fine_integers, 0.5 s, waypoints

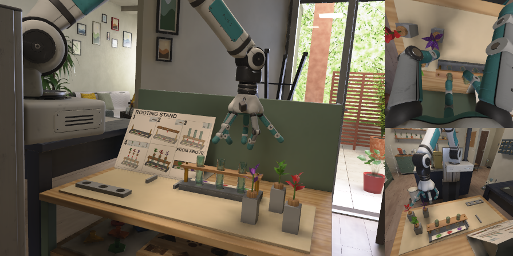R 554 -292 1100, 0 1 -100, 61 79 0, 69, tips 0 -42 146, 112 -36 130, 25 34 147, -25 34 146, -113 -36 129. Base. Camera -370 -660 1282, 85 51 -15, 52 -85 6
55425,-29175,110045,-10081,-29730,-95,6872,0,-4246,14634,11167,-3628,13030,2490,3421,14671,-2473,3433,14639,-11284,-3632,12928,0,0,0

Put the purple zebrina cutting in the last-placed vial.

52493,-34857,107805,-9960,-29770,-24,6871,0,-4255,14632,11310,-3663,12885,2494,3458,14663,-2471,3446,14633,-11291,-3626,12950,-6,-6,0
